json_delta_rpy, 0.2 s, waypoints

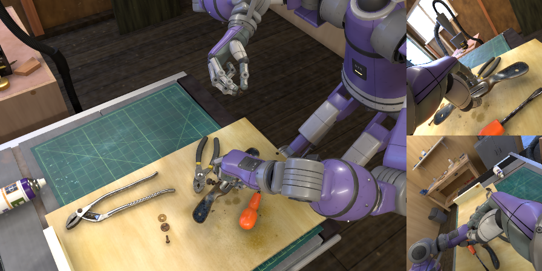R 506 7 1104, 21 89 -40, 93 -31 -22, 7, tips 16 34 124, 24 54 125, 7 58 126, -10 43 56. L 574 99 921, 9 -26 -96, -30 91 -28, 25, tips 15 -30 123, 24 -69 125, 6 -71 125, -10 -42 56. Camera 892 459 1618, -37 -55 -75, -84 55 1

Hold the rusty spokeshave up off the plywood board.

{"right": {"position": {"x": -0.4, "y": -0.1, "z": 0.2}, "rotation": {"roll": 0.0, "pitch": -0.1, "yaw": 0.0}, "grip": 0.00, "thumb": {"thumb_x": -0.8, "thumb_y": 10.6, "thumb_z": -3.2}, "index": {"index_x": -0.8, "index_y": -2.5, "index_z": -0.5}, "middle": {"middle_x": -1.0, "middle_y": -7.6, "middle_z": -2.8}, "ring": {"ring_x": 0.0, "ring_y": 0.1, "ring_z": 0.0}}, "left": {"position": {"x": -2.4, "y": 5.0, "z": 37.1}, "rotation": {"roll": -1.2, "pitch": -1.0, "yaw": -0.5}, "grip": 0.10, "thumb": {"thumb_x": 3.0, "thumb_y": -23.0, "thumb_z": -8.0}, "index": {"index_x": -2.0, "index_y": 13.0, "index_z": -3.0}, "middle": {"middle_x": 0.0, "middle_y": 14.0, "middle_z": -5.0}, "ring": {"ring_x": 0.0, "ring_y": -0.1, "ring_z": -0.4}}}
